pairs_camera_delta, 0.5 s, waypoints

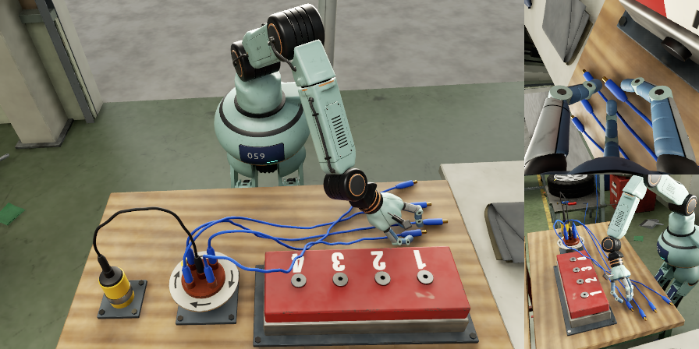R 371 136 1142, 74 45 50, -67 56 48, 33, tips 0 -25 147, 21 12 147, -21 12 147. Base. Camera 960, -7 -72 -69

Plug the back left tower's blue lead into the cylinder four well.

position x=+7 y=+10 z=+23 rotation rx=-0.1 ry=-0.3 rz=-0.8 grip=-18 thumb thumb_x=+0 thumb_y=+7 thumb_z=-2 index index_x=-8 index_y=-4 index_z=-2 middle middle_x=+8 middle_y=-4 middle_z=-2 | base forward=+0 left=+0 turn_left=+0.0
